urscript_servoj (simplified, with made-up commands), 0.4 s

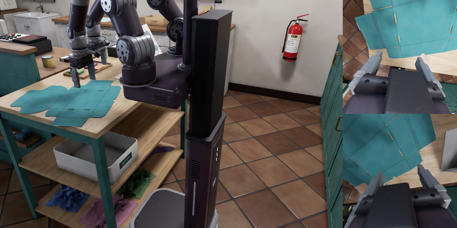R joints -9 37 16 87 0 40 9, 504 -123 157, 1 0 -100, 0 -100 0, 94. L joints -18 25 23 100 1 31 18, 423 72 152, -1 0 -100, 1 -100 0, 94. Torso joints 824. Base. Camera -412 927 602, 37 -79 -49, -91 -42 0
right: servoj([-0.1489, 0.6384, 0.2758, 1.5143, 0.0015, 0.7052, 0.1487])
right: rq_move(0)
left: servoj([-0.3092, 0.4412, 0.4054, 1.7494, 0.0106, 0.5492, 0.3094])
left: rq_move(0)
set_torso([0.824])
set_base([0.000, 0.000, 0.0000])

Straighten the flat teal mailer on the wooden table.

right: servoj([-0.1292, 0.7218, 0.2624, 1.4277, -0.0124, 0.6875, 0.0872])
right: rq_move(49)
left: servoj([-0.3090, 0.4450, 0.4042, 1.7450, 0.0105, 0.5520, 0.3093])
set_base([0.000, 0.000, -0.0004])
